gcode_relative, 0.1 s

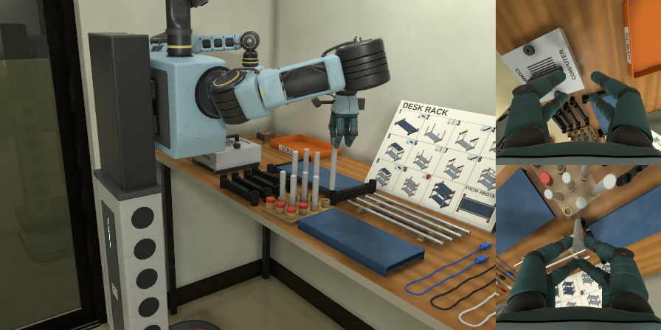R 438 -202 971, -1 0 -100, 47 88 -1, 10, tips 19 -13 130, 19 13 130, -19 5 127, -19 -5 127. L 463 301 999, 0 0 -100, 94 -35 0, 34, tips 19 25 131, 19 -25 131, -19 -25 131, -19 25 131. Base. Camera -438 -1070 1297, 52 80 -31, 84 -54 1

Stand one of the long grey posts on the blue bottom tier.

T1 G91 G1 X0.5 Y-0.1 Z-0.5 A0.0 B0.0 C0.0 S0.0
T2 G91 G1 X0.0 Y0.0 Z0.0 A0.0 B0.0 C0.0 S34.5
